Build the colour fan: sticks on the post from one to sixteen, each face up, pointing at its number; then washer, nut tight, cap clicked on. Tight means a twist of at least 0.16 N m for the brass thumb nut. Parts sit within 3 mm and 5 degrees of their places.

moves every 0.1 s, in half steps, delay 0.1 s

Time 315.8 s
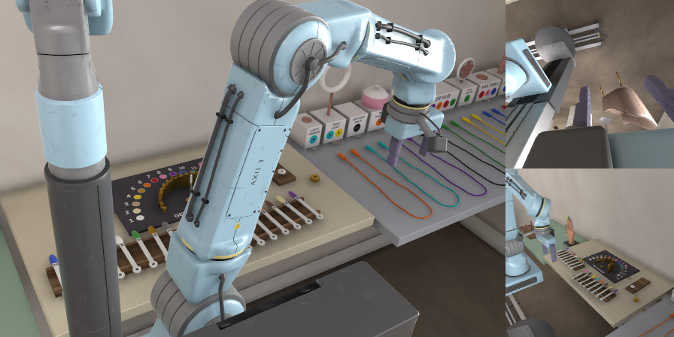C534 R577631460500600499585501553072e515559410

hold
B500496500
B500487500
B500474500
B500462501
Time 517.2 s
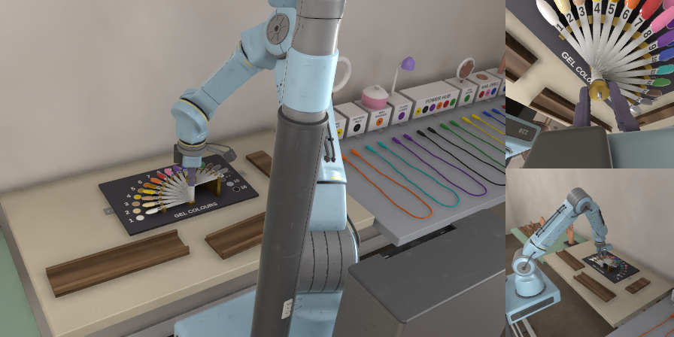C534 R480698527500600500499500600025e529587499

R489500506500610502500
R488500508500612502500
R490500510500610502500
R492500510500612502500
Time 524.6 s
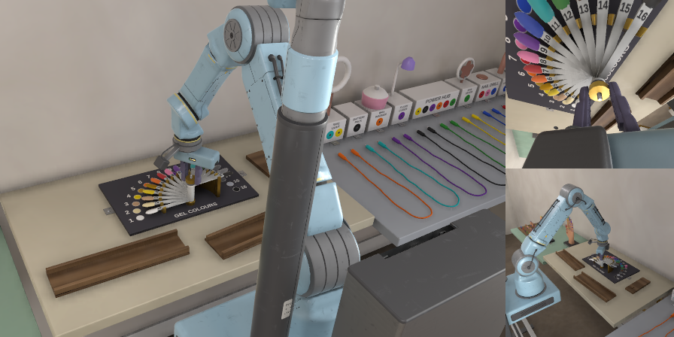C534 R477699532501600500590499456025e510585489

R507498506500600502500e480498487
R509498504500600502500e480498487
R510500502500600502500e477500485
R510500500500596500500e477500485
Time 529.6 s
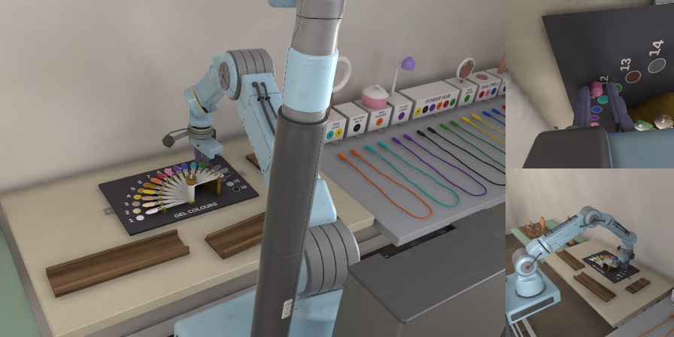C534 R482715572500600500565500424022e507615511

R500500500500500500478
hold
hold
hold
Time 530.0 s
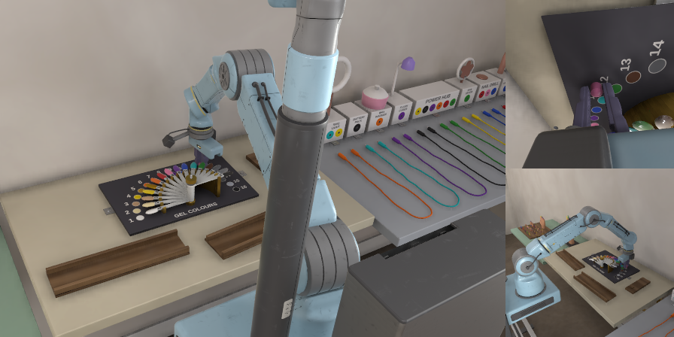C534 R482715572500600500565500424015e507615511

hold
hold
R500490500
R500476500
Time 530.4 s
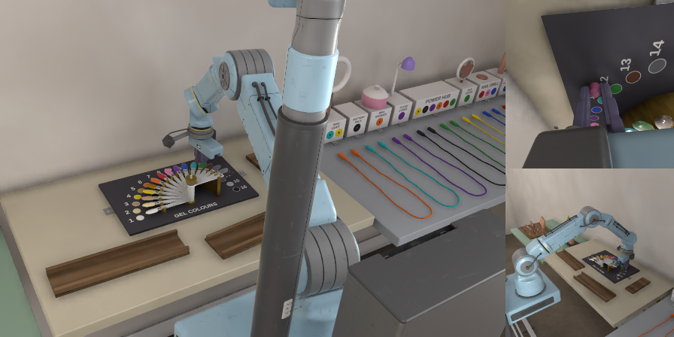C534 R482714572500600500565499424015e507615511

R499454496500498500500
R499436487500496500500
R496424460500484500500
R495422431500470500500
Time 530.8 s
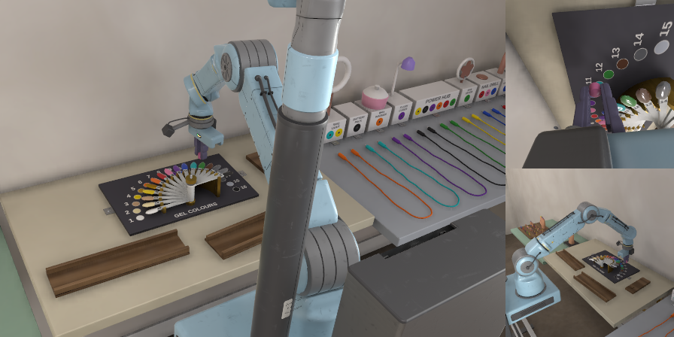C534 R482703570500600500567500426015e508609508

R494428408500464500500
R492440396500462500500
R491462392500462498500
R490484397498466498500
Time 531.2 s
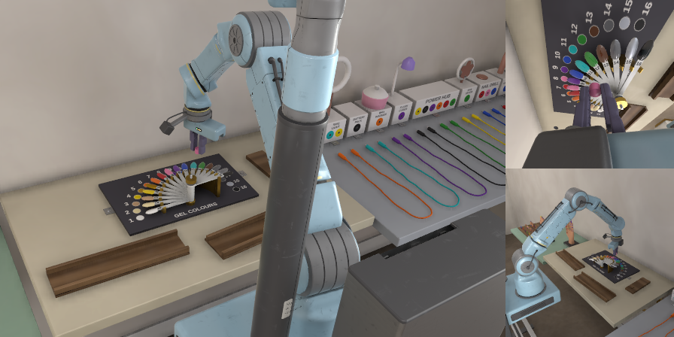C534 R480689550500600501585501447015e512589495

R492498414498472500500
R494502433500480500500
R498506454500488500500
R497510477
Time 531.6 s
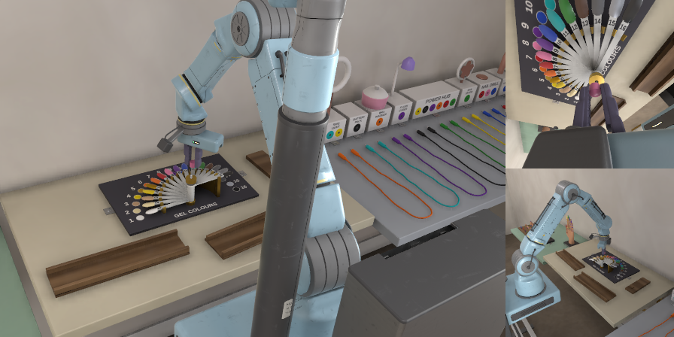C534 R478688533500600501593500464015e513580485

R500514492
R498516498
R500512500
R500506502
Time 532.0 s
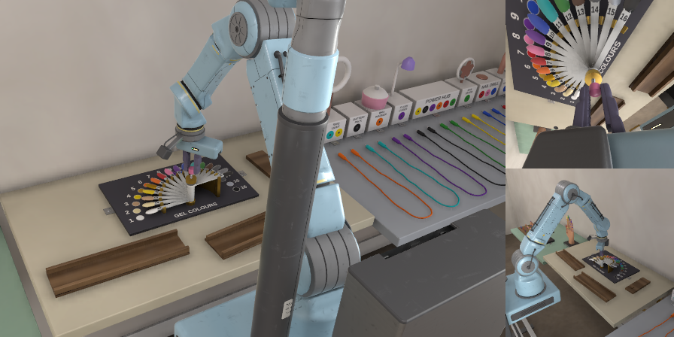C534 R478691531500600500594500465015e512580485

hold
R500500500
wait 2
R500502502
R498504502
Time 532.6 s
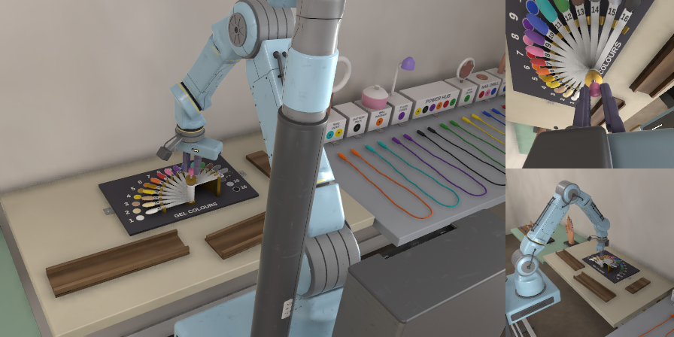C534 R478691531500600500593500464015e512581485

R498506502
R500508500
R500510500
R500510500
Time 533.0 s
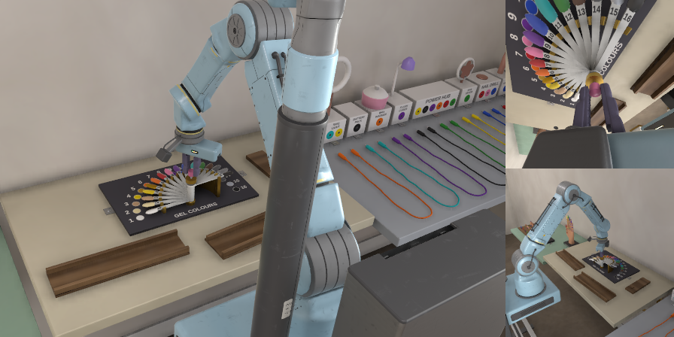C534 R478693531500600500593500464015e511581486

R500508500
R500506500
R500504500
hold
hold
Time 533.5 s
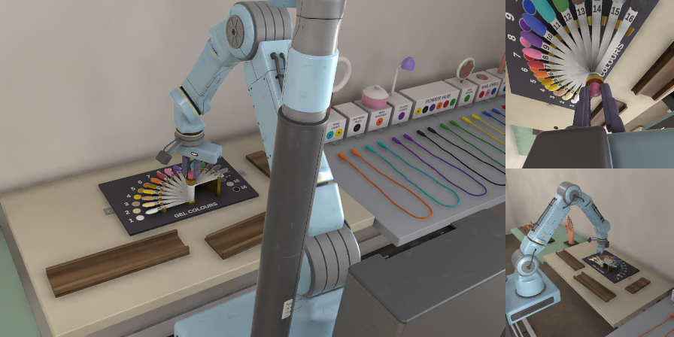C534 R478694531500600500593500464015e510582486

R500500500
hold
hold
hold
R500500500500500500510
R500500500500500500507
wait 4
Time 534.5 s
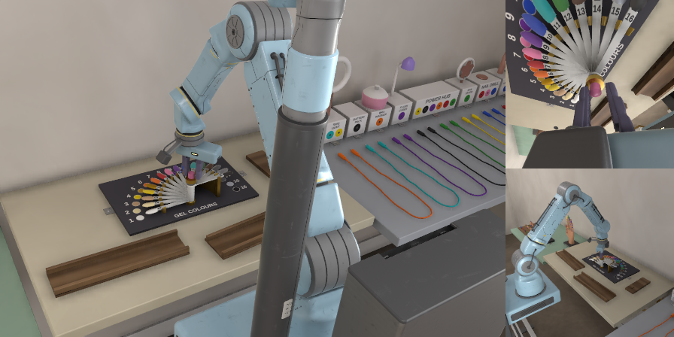C534 R478694531500600500593500464022e510582486

hold
R498496502
R498490502
R500482500
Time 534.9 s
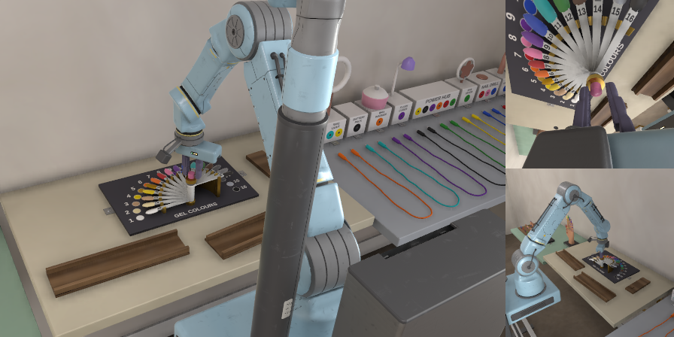C534 R478694531500600500593500464022e510582486

R505478497
R513486495
R518496494
R513504495
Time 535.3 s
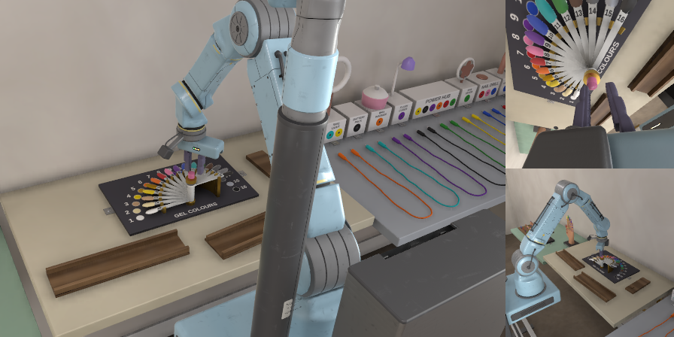C534 R479690530500600500593500464022e512580484

R505508497
R502510500
R500512500
R500516500498500500500
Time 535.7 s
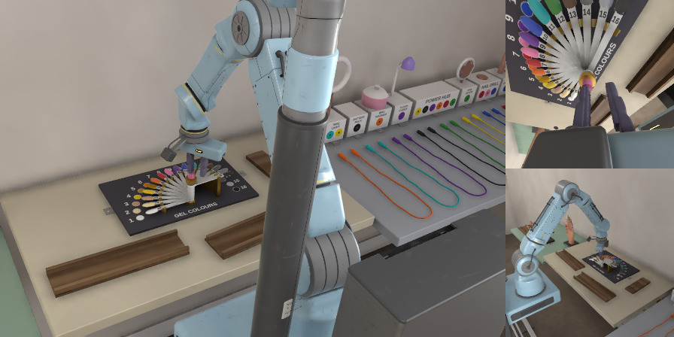C534 R481691530500600501593500464022e513580484

R500520500
R502524500
R502526500
hold
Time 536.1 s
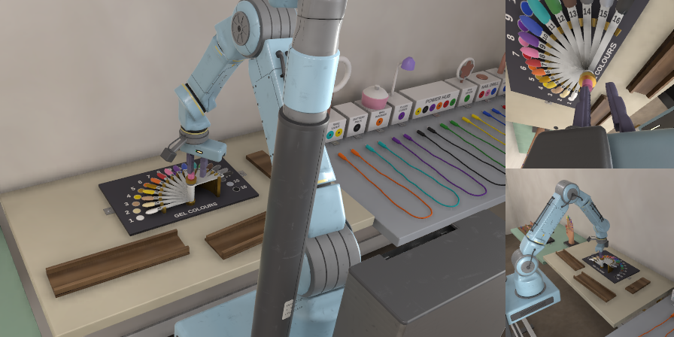C534 R480692530500600500593501464022e513580485

hold
R502520500
R502516500
R502504500
R498496502
R489496506
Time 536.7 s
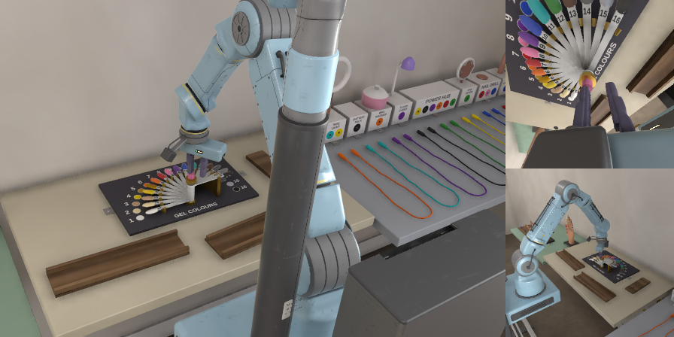C534 R480692530500600500593500464022e513580485

R480500508
R485512505
R493518503
R500514500
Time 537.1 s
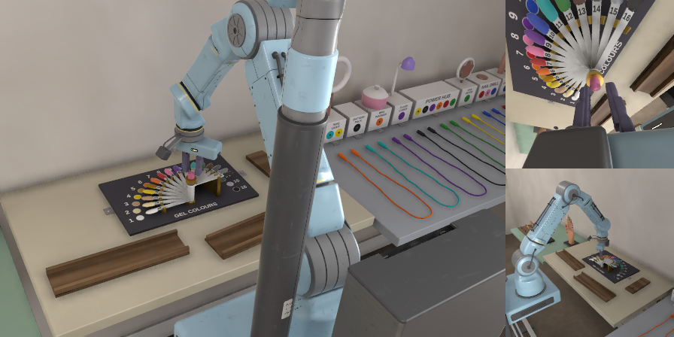C534 R478692531500600499593499464022e511581486

R500510500
R502504498
hold
hold
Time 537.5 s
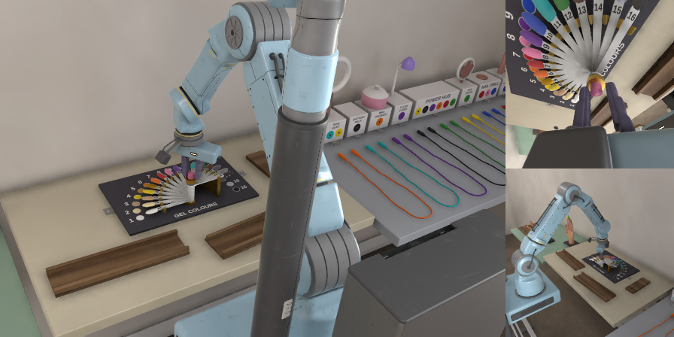C534 R478695531500600499593499464022e510582487

R502500500500500500478
hold
hold
hold
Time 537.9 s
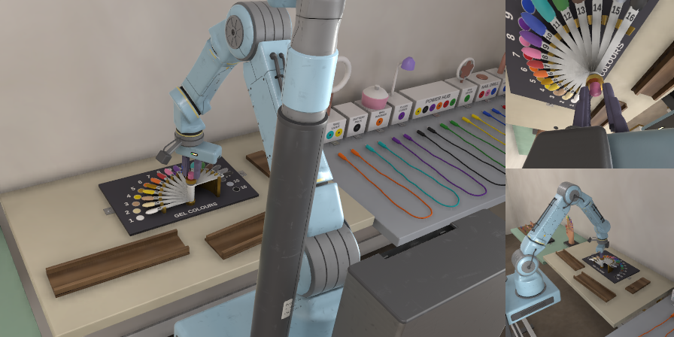C534 R478694531500600500593500464015e510582487

hold
hold
hold
R500498500
hold
hold
R500496500500500500511
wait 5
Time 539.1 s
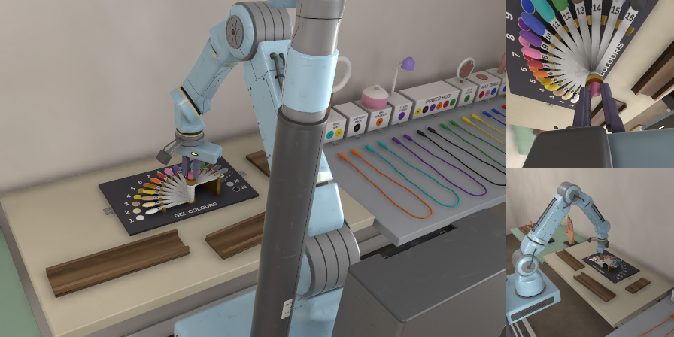C534 R478694531500600499593500464015e510582486

hold
hold
hold
R500498502
R498492502
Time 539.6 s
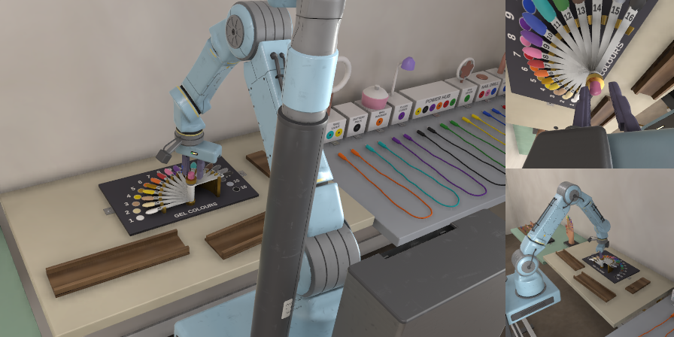C534 R478694531500600500593500464026e510582486

R498486500
R500472498500500500525
R500452498
R509436488
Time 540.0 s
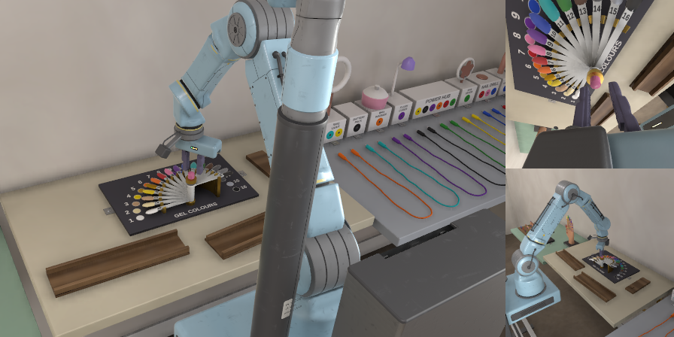C534 R478689531500600500593500464028e511580485

R519426467
R532428450
R541440437
R541452435
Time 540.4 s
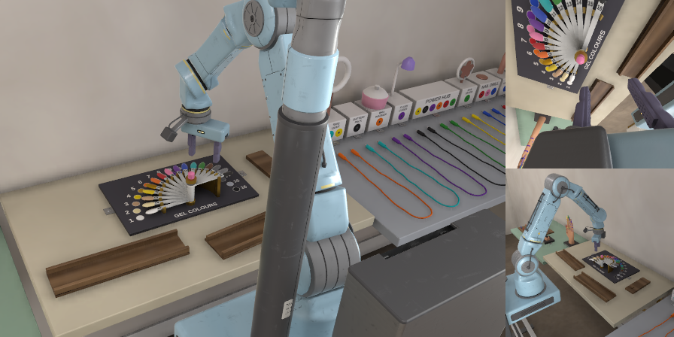C534 R483674523500600500593500464051e518571474

R537462443
R531472454
R523478462
R516484473
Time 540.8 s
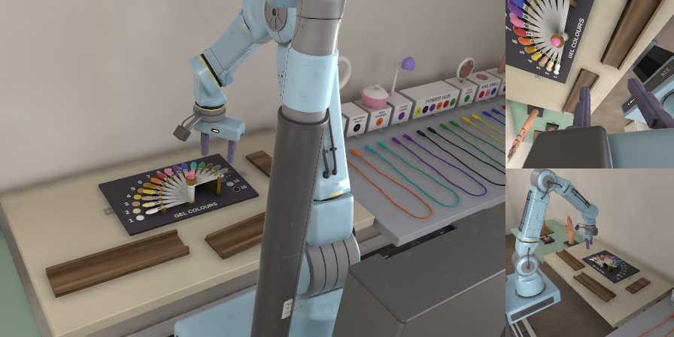C534 R490666511500600500593500464051e525563460

R510488484
R506494491
hold
hold
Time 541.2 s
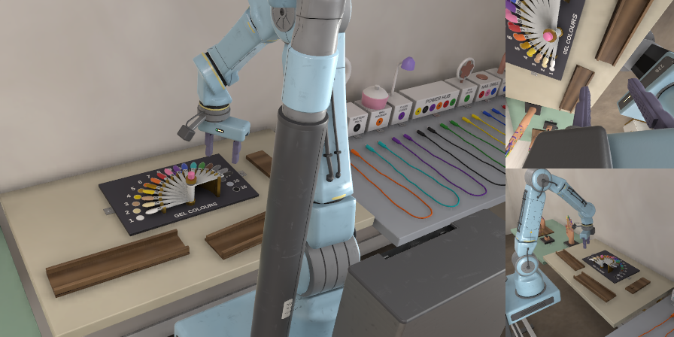C534 R492663508500600500593500464051e528561455

hold
hold
hold
hold
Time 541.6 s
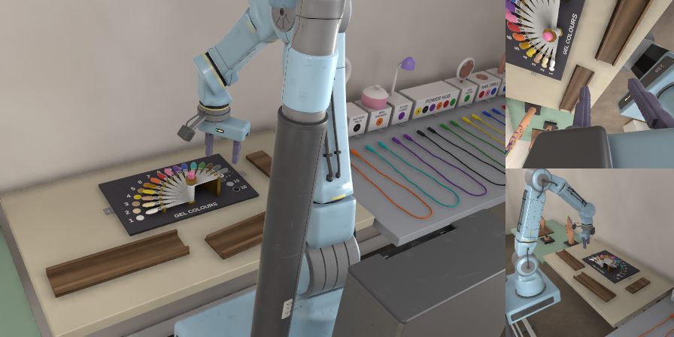C534 R492664508500600500593500464051e528561455

hold
hold
hold
hold
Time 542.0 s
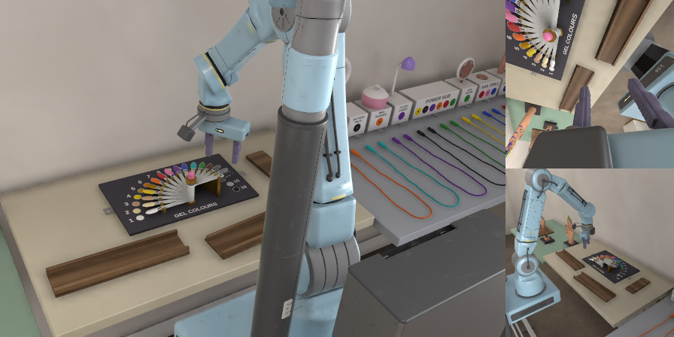C534 R492664508500600500593500464051e528561455

done
